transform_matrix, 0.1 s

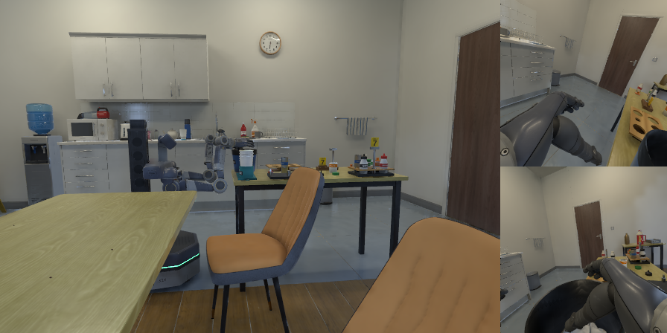R 606 -30 902, 47 70 -54, 86 -24 45, 94, tips 15 -8 124, 21 101 125, 4 101 125, -13 102 121, -28 101 104. L 602 187 869, 64 -51 -58, -71 -68 -19, 93, tips 15 8 124, 21 -100 126, 4 -101 125, -12 -102 122, -28 -101 104. Base. Camera 91 -2030 1022, 26 96 -13, 96 -27 -1
right matrix: -0.181 0.862 0.473 0.606 0.676 -0.240 0.697 -0.030 0.714 0.446 -0.540 0.902; gripper: 0.094; thumb: 0.015 -0.008 0.124; index: 0.021 0.101 0.125; middle: 0.004 0.101 0.125; ring: -0.013 0.102 0.121; little: -0.028 0.101 0.104
left matrix: 0.298 -0.710 0.639 0.602 -0.528 -0.680 -0.509 0.187 0.796 -0.185 -0.577 0.869; gripper: 0.093; thumb: 0.015 0.008 0.124; index: 0.021 -0.100 0.126; middle: 0.004 -0.101 0.125; ring: -0.012 -0.102 0.122; little: -0.028 -0.101 0.104
base: 0.000 0.000 0.000

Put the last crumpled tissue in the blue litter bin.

right matrix: -0.181 0.862 0.473 0.605 0.676 -0.240 0.697 -0.030 0.714 0.446 -0.540 0.911; index: 0.021 0.100 0.126
left thumb: 0.015 0.008 0.125; index: 0.021 -0.102 0.126; middle: 0.004 -0.102 0.125
